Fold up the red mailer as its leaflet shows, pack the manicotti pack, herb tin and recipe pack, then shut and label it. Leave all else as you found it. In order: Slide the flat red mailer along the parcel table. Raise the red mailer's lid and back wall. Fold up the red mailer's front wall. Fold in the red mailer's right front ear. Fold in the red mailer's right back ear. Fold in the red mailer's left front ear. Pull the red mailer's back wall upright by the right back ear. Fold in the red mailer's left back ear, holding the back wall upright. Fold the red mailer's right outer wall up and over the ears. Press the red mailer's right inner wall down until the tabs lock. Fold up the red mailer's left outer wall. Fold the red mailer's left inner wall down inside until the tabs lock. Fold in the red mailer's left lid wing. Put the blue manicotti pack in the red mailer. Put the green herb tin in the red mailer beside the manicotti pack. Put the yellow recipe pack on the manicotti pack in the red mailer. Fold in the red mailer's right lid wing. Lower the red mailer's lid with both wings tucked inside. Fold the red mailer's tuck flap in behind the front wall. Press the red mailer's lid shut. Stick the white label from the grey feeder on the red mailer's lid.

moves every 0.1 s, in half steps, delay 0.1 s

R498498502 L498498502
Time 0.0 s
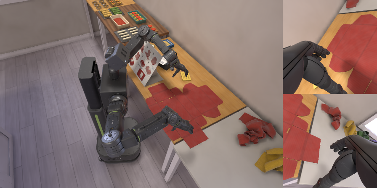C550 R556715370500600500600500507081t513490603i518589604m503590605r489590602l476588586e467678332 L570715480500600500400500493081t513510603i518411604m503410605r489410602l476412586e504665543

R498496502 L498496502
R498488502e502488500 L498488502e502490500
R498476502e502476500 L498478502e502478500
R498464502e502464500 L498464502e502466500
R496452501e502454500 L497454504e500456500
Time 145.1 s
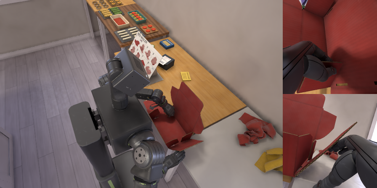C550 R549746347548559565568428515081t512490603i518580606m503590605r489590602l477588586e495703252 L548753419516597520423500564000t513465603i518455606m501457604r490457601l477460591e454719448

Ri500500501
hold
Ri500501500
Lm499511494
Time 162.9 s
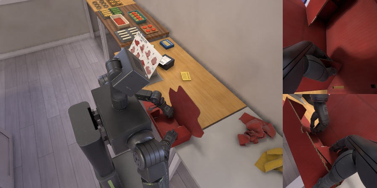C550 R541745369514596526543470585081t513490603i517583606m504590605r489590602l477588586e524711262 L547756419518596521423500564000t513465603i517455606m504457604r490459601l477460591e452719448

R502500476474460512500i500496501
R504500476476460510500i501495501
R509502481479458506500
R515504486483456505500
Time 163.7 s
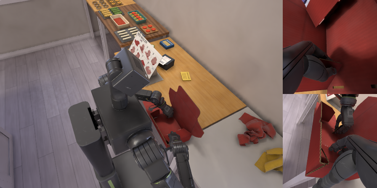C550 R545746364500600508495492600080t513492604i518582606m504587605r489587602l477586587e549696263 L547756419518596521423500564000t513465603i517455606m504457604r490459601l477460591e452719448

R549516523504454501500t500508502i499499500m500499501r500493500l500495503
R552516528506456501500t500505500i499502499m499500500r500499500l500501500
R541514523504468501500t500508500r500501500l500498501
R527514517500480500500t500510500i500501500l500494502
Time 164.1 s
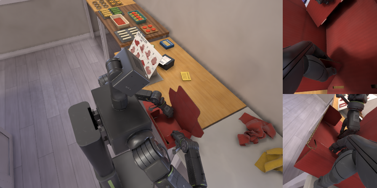C550 R553749368497599510470490595074t513499605i518585605m503586605r489584602l477584588e556694270 L547756419518596521423500564000t513465603i517455606m504457604r490459601l477460591e452719448

R516512513t500511500l500489504
R512512510498496500500t500503500i500495501m500497500r500498501l500498501
R511512508496496499500t500502500i500493501m500496501
R511512508496496497500t500504500i499490501m500493501l499502499
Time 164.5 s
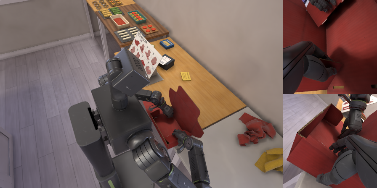C550 R556751369497600509465491593064t513507605i518583606m503584605r489584602l477577591e558696273 L547756419518596521423500564000t513465603i517455606m504457604r490459601l477460591e452719448

R511512508496496497500i499492500
R513512508t500504500m500496500l500498501
R512510502498498500500t500504500i500495500m500497500r500501500l500498501
R509508497498498500500t500504499i500495500m500496499
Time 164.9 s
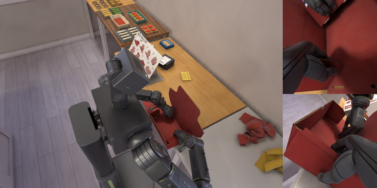C550 R558753371497600507463492593053t513512605i518576605m503578605r489583603l477576591e559697275 L547756419518596521423500564000t513465603i517455606m504457604r490459601l477460591e452719448

R507508493t500504499i500494500m500496500l500499500
R505508493496500499500t500504499i499494500m500496500
R506508491t500503500i499494500m500496500
R506508491t500503500i499494500m500496500
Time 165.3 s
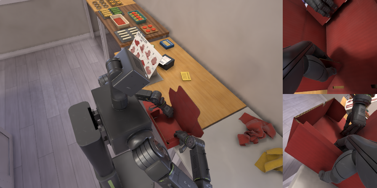C550 R559754370498600505463494593045t513517604i518573605m503574605r489584603l478572592e559697275 L547756419518596521423500564000t513465603i517455606m504457604r490459601l477460591e452719448

R508508491498500498500t500503500i500494500
R508508491t500503500i500494500m500496500
R508508491496500497500
R508508491i499494500
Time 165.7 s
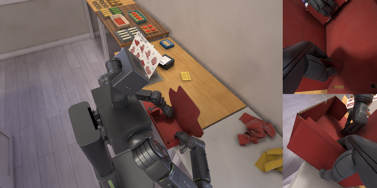C550 R559755369498600505463495593041t513520604i518572605m504573605r489584603l478572593e559696275 L547756419518596521423501564000t513465603i517455606m504457604r490459601l477460591e452719448

hold
R505504493
hold
R505502495
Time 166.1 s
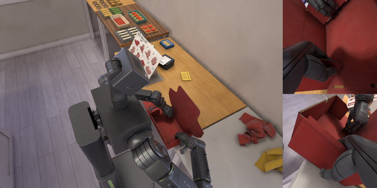C550 R560755368499600504463496593040t513520604i518572605m504573605r489584603l478572592e559696275 L547756419518596521423501564000t513465603i517455606m504457604r490459601l477460591e452719448

R503500496
hold
R503498496
hold
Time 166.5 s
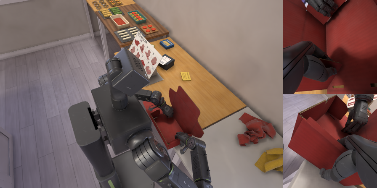C550 R560755368499600504463496593040t513520604i518572605m504573605r489584603l477573592e559696275 L547756419518596520423501564000t513465603i517455606m504457604r490459601l477460591e452719448

hold
R503500496
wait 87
R503504496t500499500r500499500
R505506497502500500500t500494501i500497500m500497500r500494500
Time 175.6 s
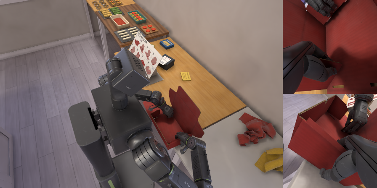C550 R560755368499600504463496593040t513520604i518572605m503573605r489584603l477574592e559696275 L547756418518596520423501564000t513465603i517455606m504457604r490459601l477460591e452719448

R505508497t500489501i500498500m500498500r500490500l499500500
R507510495502498500500t500488500i500499500r500490500l499502499
Rr500493499l499502499
Rm500497500l500502499
